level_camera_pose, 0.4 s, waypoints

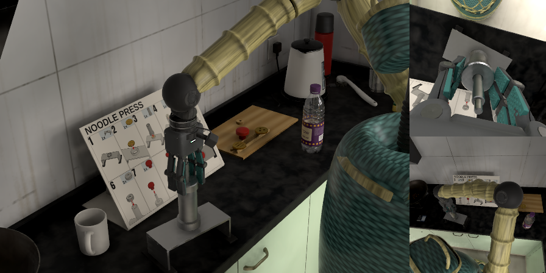R -67 764 1184, 0 100 0, -67 0 -74, 54. Base. Camera 1770, -1 48 88, 100 3 0
R483691546500600500433500426054 B500500500

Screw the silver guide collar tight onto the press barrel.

R483691546500600501400500497044
